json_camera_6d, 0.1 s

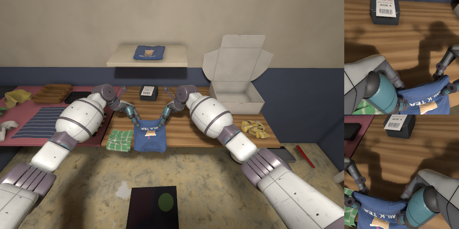R -67 55 889, -52 84 12, -4 -17 99, 6, tips 20 40 154, 30 67 155, 6 66 155. L -192 53 887, 53 84 13, -2 17 -99, 7, tips 20 -38 154, 29 -65 155, 5 -65 155. Base. Head 0 43. Camera 1504, 0 -73 -68
{"right": {"position": [-0.067, 0.055, 0.889], "rotation": [-0.851, -0.512, -0.118, -0.037, -0.166, 0.985], "gripper": 0.006, "thumb": [0.020, 0.040, 0.154], "index": [0.030, 0.067, 0.155], "middle": [0.006, 0.066, 0.155]}, "left": {"position": [-0.192, 0.053, 0.887], "rotation": [0.849, -0.518, -0.110, -0.023, 0.170, -0.985], "gripper": 0.007, "thumb": [0.020, -0.038, 0.154], "index": [0.029, -0.065, 0.155], "middle": [0.005, -0.065, 0.155]}, "base": [0.000, 0.000, 0.000], "head": [-0.001, 0.752]}

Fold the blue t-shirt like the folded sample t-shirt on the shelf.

{"right": {"position": [-0.066, 0.051, 0.917], "rotation": [-0.855, -0.513, -0.077, -0.032, -0.096, 0.995], "gripper": 0.000, "thumb": [0.023, 0.058, 0.149], "index": [0.029, 0.055, 0.150], "middle": [0.006, 0.061, 0.153]}, "left": {"position": [-0.193, 0.050, 0.915], "rotation": [0.852, -0.518, -0.070, -0.019, 0.102, -0.995], "gripper": 0.000, "thumb": [0.023, -0.057, 0.149], "index": [0.029, -0.053, 0.151], "middle": [0.006, -0.058, 0.152]}, "base": [0.000, 0.000, 0.000], "head": [-0.003, 0.752]}
